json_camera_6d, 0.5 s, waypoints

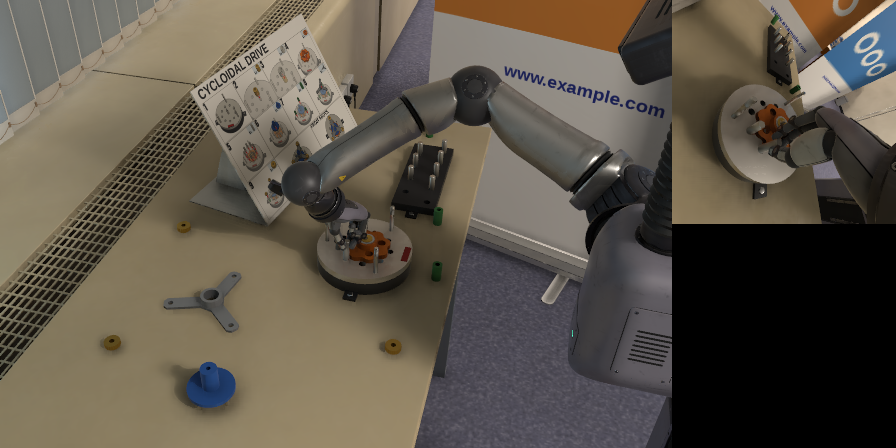R 19 34 1309, 0 79 61, 78 -38 49, 4, tips 13 32 104, 20 50 105, 6 47 105, -8 36 48. Base. Camera 903, 0 -79 -61
{"arm": {"position": [0.019, 0.034, 1.309], "rotation": [-0.621, -0.476, 0.622, 0.784, -0.381, 0.490], "gripper": 0.004, "thumb": [0.013, 0.032, 0.104], "index": [0.020, 0.050, 0.105], "middle": [0.006, 0.047, 0.105], "ring": [-0.008, 0.036, 0.048]}, "base": [0.000, 0.000, 0.000]}

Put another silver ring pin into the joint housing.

{"arm": {"position": [0.018, 0.040, 1.314], "rotation": [-0.621, -0.477, 0.622, 0.784, -0.381, 0.490], "gripper": 0.000, "thumb": [0.014, 0.040, 0.102], "index": [0.019, 0.045, 0.103], "middle": [0.006, 0.045, 0.105], "ring": [-0.008, 0.035, 0.048]}, "base": [0.000, 0.000, -0.001]}
